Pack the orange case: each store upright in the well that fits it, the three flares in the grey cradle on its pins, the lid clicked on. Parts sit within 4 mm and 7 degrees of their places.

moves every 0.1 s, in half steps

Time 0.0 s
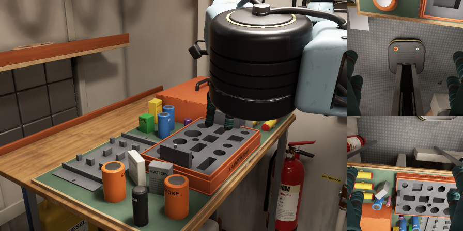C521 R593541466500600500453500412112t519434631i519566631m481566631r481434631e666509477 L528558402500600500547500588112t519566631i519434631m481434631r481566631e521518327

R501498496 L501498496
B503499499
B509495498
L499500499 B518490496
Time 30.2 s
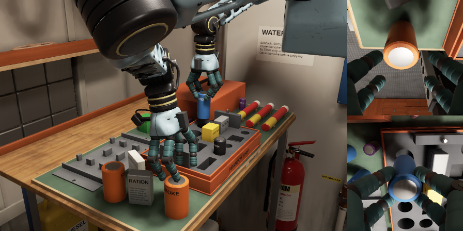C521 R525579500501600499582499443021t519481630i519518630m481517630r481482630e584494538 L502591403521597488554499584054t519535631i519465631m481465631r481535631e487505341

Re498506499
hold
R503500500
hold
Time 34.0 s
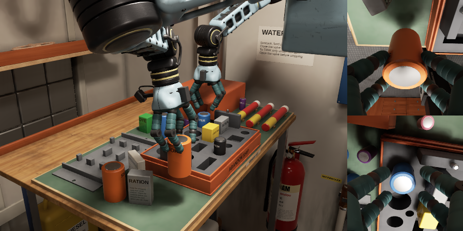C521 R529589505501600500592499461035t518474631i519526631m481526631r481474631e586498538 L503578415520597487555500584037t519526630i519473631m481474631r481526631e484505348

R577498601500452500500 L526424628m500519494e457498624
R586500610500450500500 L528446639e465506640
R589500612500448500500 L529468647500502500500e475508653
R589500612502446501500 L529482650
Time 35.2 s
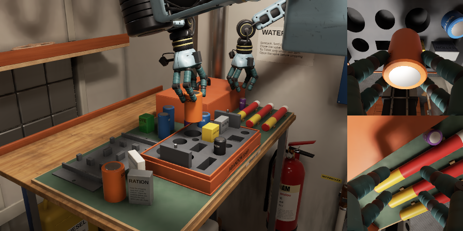C521 R567589556500600500591500541035t518474631i519526631m481526631r481474631e630493540 L514573478520597485556501583037t519526630i519473631m481474631r481526631e487510411

R570496588502454501500 L508562553
R555498567503462500500 L504550532
R534508542503468500500 L501532516
R517522520501472498500
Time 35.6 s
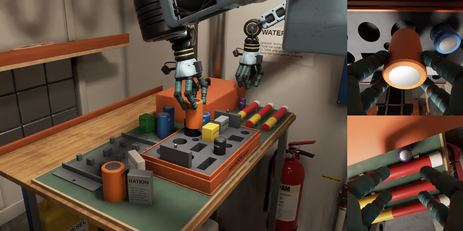C521 R576589569499600500580501560035t518474631i519526631m481526631r481474631e635494539 L516582486520597486556500583037t519526630i519473631m481474631r481526631e494513418

R506544505501472498500 L498506499502500501500
R503562500501470498500 L498500496
R502560497502474501500
R501546498502480501500
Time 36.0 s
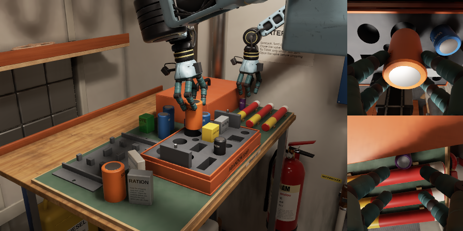C521 R577598570500600500569500572035t518474631i519526631m481526631r481474631e630496540 L515582486520597486556500583037t519526630i519473631m481474631r481526631e494513419

R501526496502488501500
R501512496
hold
hold
hold
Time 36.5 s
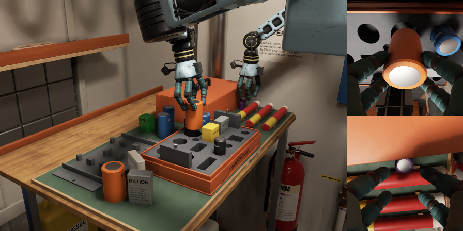C521 R577601570499600500566500576035t518474631i519526631m481526631r481474631e629497540 L515582486520597486556500583037t519526630i519473631m481474631r481526631e494513418

hold
hold
R501496496 L501498496
R499496494
L499498494
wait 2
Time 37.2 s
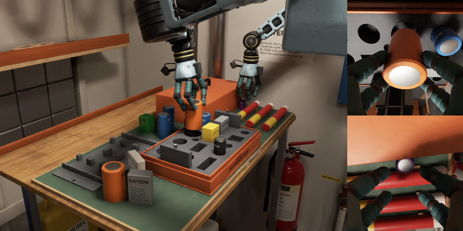C521 R577601569499600500566500575035t518474631i519526631m481526631r481474631e629497540 L515582486520597486556500583037t519526630i519473631m481474631r481526631e494513418

hold
R500512497500502500500t500501500i500498500r500502500 L501512496500500503500
R498526496500506500500t500504499i500493498m500494499r500507498 L502526494499500504500
R498532496500510500500t500501500i500499500m500500501r500501500 L502548494
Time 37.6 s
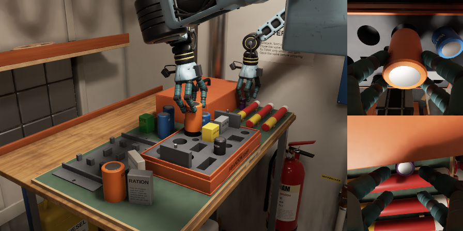C521 R576604569500600500567500574030t518476631i519523631m481524630r481477631e628497541 L515585485518597486556501583037t519526630i519473631m481474631r481526631e494514418

R498532496501516498500t500505499i500493498m500493499r500507498 L501564496
R500524497501516498500t500504501i500497501m500497501r500503501 L501566496
R500516497501514498500t500509500i500496500m500496500r500504500 L502560497t499492499i501515496m501515496r501486497
Rt500504501i500497501m500496501r500503501 L501546496t500497500i500505499m500505499r500495499
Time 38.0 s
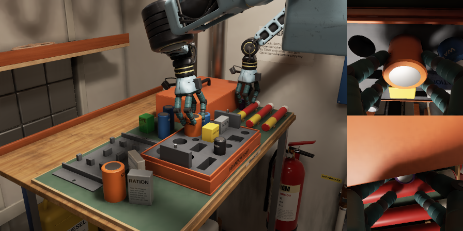C521 R576608570500600500573500569023t518481631i519520631m481520631r481481631e624499541 L515595485518597485556502583037t519527631i519473631m481474631r481526631e498518420

R501502496t500499500i500501500m500496500r500504500 L501532496t500501500i500499500m500499500r500501500
Ri500501500m500495500r500504500 Lt500503500i500497500m500497500r500503500
Rt500505499i500495499m500496499r500503499 Lt500505500i500495500m500495500r500505500
Rt500511497i500487496m500490496r500510496 Lt500506500i500494500m500494500r500507500
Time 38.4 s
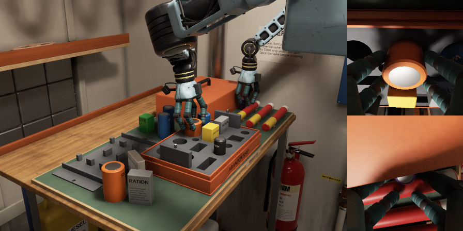C521 R576608569500600501573499568023t518481631i519520631m481515631r481485631e624499541 L515598485518597486556502583045t519530631i519469631m481470631r481530631e499520420

Rt500515495i500480493m500484493r500516493 Li500494500m500494500
Rt500514495i500479492m500485493r500515493 L501500496i500497500m500497500r500503500
Rt500514495i500478491r500511495 Li500499500
R501496496r500507497 L501498496
R501486496 L502484497502500501500
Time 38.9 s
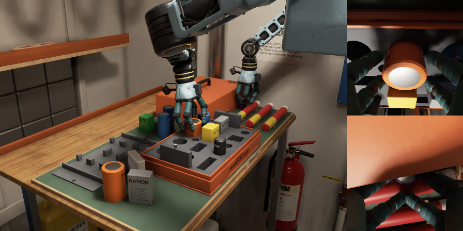C521 R576608569500600501573499568020t518483631i519519631m481506627r481494627e624499541 L515599485518597486556502583052t519534631i519466631m481466631r481534631e499520420

R501472496500498500500r500507497 L501470498503500502500
R498456489500494500500 L501454496507498508500
R495444476500488500500 L500446497509496511500t500495500i500505500m500505500r500495500
R485436449500480500500 L490456503511494515500
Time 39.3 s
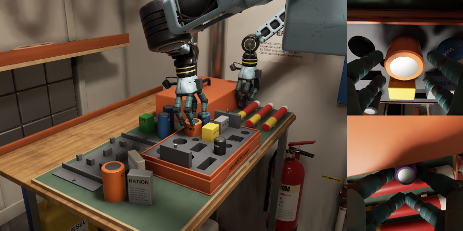C521 R576604569500600500572499569020t518483631i519519631m481506627r481494627e627497541 L515594485516598488556501583052t519534631i519466631m481466631r481534631e496517418

R478434422500474500500 L479472515511494518500i500505500m500505500r500495500
R471436394500470500500 L456488533514492522500
R465440378500468500500 L439498550517490527500t500494499i500509498m500509498r500491498
R461446367500466500500 L422502562521488533500t500497499i500505499m500504499r500495499
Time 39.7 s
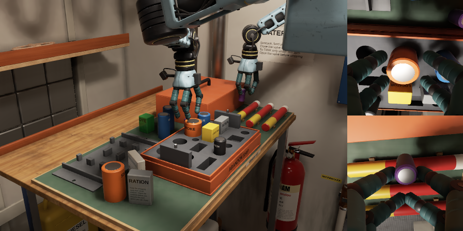C521 R572593555500600501560499580020t518483631i519519631m481506627r481494627e633495539 L509590490504600496552501585040t519528631i519472631m481472631r481528631e495514419

R460450362498464499500 L417504566523488536500t500492499i500511498m500511498r500488498
R459454359498464499500 L424504561521488535500t500502501i500497501m500497501r500504501
R460456357497464500500 L435504552519490531500r500505501
R459458356497464500500 L450502538517492525500
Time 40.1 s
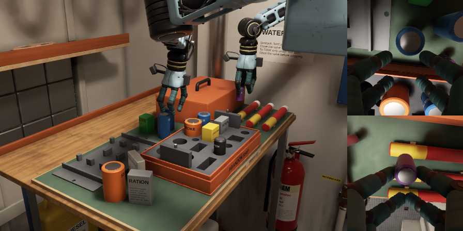C521 R565586534500600501544499590020t518483631i519519631m481506627r481494627e632494540 L497591500486599506546501589034t519526631i519475630m481476630r481524631e499513424

R460462355497464500500 L464500526511494518500
R458466353498464499500e414500519
R458470353498464499500e395496518
R458478353500464500500
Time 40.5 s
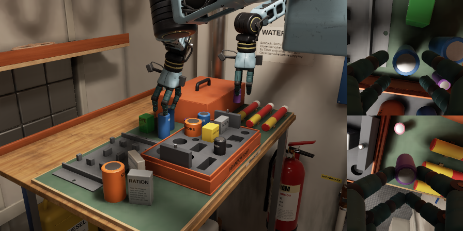C521 R558580512500600501526499597020t518483631i519519631m481506627r481494627e621495542 L492591504479597510544501590039t519528631i519472631m481473631r481528631e500513426

R458488353500464500500
R460502355500464500500
R460516355497464500500
R460530357497464500500
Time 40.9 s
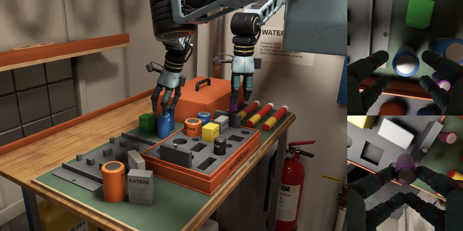C521 R552580489500600502506498600020t518483631i519519631m481506627r481494627e598497542 L492591504478597510544500590039t519528631i519472631m481473631r481528631e501513426

R461542363497464500500
R466546376497468500500e376546439
R473546394499472502500
R480538421499478502500
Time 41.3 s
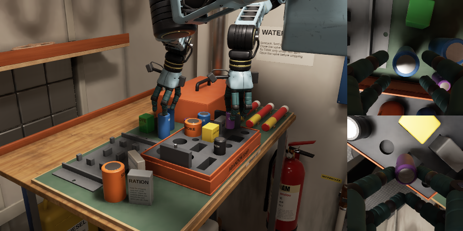C521 R546586470501600501488499599020t518483631i519519631m481506627r481494627e578504533 L492591504478597510544500590039t519528631i519472631m481473631r481528631e501513426

R488528445499484502500
R494516468
hold
hold
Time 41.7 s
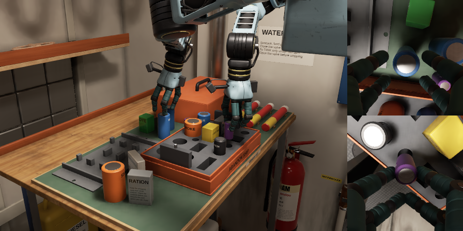C521 R544590463500600501481499598020t518483631i519519631m481506627r481494627e572508528 L492591504478597510544500590039t519528631i519472631m481473631r481528631e501513426

R500500497499500502500
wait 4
R501500498
hold
hold
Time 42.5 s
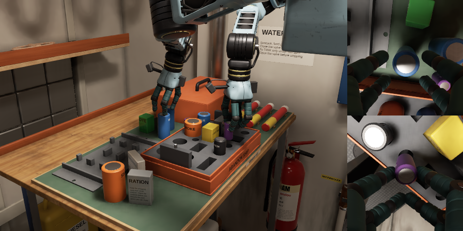C521 R544590463500600500481500598020t518483631i519519631m481506627r481494627e572508528 L492591504478597510544500590039t519528631i519472631m481473631r481528631e501513426

R502514501504500501500 L501512498
R502528501507500500500 L500526500502500501500
R503542500 L500538500
R501548498t500510497i500483494m500495498r500506498 L501544498t500494500i500506500m500506500r500494500
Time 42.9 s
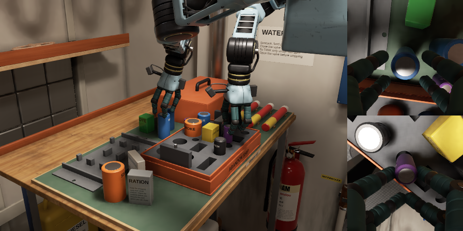C521 R544593464500600503481497598020t518483631i519519631m481506627r481494627e571510527 L492593504478597510544500590039t519528631i519472631m481473631r481528631e502514426

R502542497t500503499i500494498m500498499r500502499 L501538498t500488500i500512500m500512500r500488500
R501532498t500499500i500501500m500501500r500499500 L502528497
Rt500497500i500503500m500503500r500497500 L501516496t500496499i500506499m500506499r500494499
Rt500495500i500505500m500505500r500495500 L501508496t499495497i500510496m500510496r500490496
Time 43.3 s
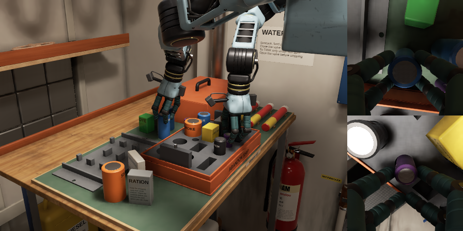C521 R544600464500600503481497598024t518481631i519521631m481508627r481493627e571513525 L492599504478597511544500590023t519519632i519480632m481480632r481520631e505517427

Rt500493500i500507500m500512502r500488502 Lt499491495i500516493m500517493r500484493
Rt500495500i500505500m500513503r500487503 Lt499489496i500517493m500518493r500482493
Ri500501500m500512503r500488503
Ri500498500r500492502 Lm500516494
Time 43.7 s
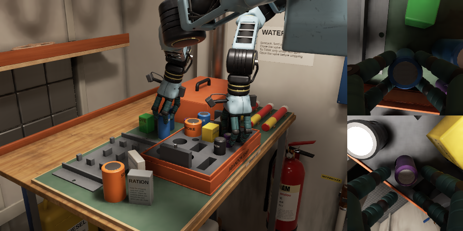C521 R544600464500600503481497598035t518475631i519527631m481520630r481481630e571513525 L492600504478597511544500590021t519518630i519482630m481481630r481519630e505517427

R501498498m500505501 L502500497
R501484498r500497501 L502490494500498500500
R500468500500500503500 L504474488500494500500
R503444510497502508500 L506456478500484500500
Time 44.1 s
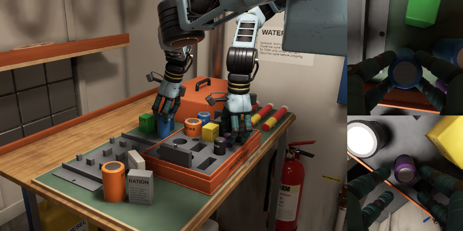C521 R544598464499600503481496598033t518475631i519525631m481524631r481476631e571512526 L492599504478597510543500590020t519518630i519482630m481481630r481519630e504517427

R505430524496502512500t500501500i500498500r500501500 L511440461500472500500
R507434545497504515500t500505499i500493498m500494499r500507498 L517432443500460500500
R509448566497504518500t500502500i500498500m500498501r500501500 L521430431500452500500
R510468591495504521500t500505499i500493498m500493499r500507498 L524436419500448500500
